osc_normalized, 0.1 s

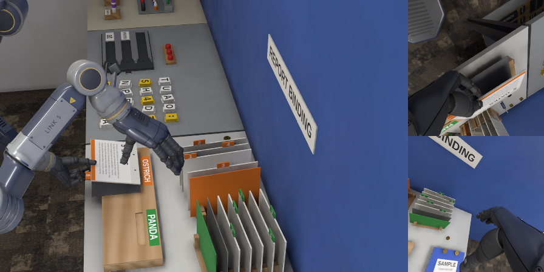R 539 -203 1318, 0 0 -100, 100 0 0, 96, tips 15 -12 123, 21 106 124, 4 106 125, -13 107 122, -28 104 102. L 254 219 952, 89 45 -5, 10 -7 99, 0, tips 15 -39 124, 23 -53 125, 6 -53 125, -10 -43 56, -22 -42 51. Base. Camera 779 -1235 2135, -10 81 -58, 99 12 0

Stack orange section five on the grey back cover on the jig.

[0.000, 0.000, 0.000, 0.000, 0.000, 0.000, -1.00, 0.000, 0.000, 0.000, 0.000, 0.000, 0.000, 0.000, 0.000, 0.000, 0.000, 0.000, 0.000, 0.000, 0.000, 0.000, 0.001, 0.008, -0.010, 0.000, 0.000, 0.000, 0.99, 0.000, 0.000, 0.000, 0.000, 0.000, 0.000, 0.000, 0.000, 0.000, 0.000, 0.000, 0.000, 0.000, 0.000, 0.000, 0.000, 0.000, 0.000]
